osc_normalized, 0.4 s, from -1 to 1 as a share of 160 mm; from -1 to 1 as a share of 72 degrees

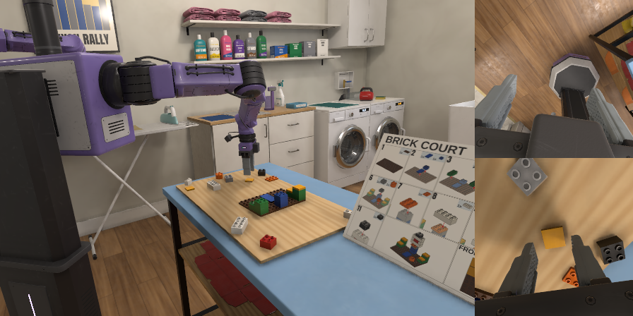R 515 -411 59, 0 0 -100, 100 -7 0, 45. L 478 292 387, 0 0 -100, 0 -100 0, 94. Camera -641 -679 444, 93 25 -27, 24 -97 -6

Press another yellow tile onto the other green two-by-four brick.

[0.003, 0.002, -0.109, 0.000, 0.000, 0.000, 0.04, 0.000, 0.000, 0.000, 0.000, 0.000, 0.000, -1.00]
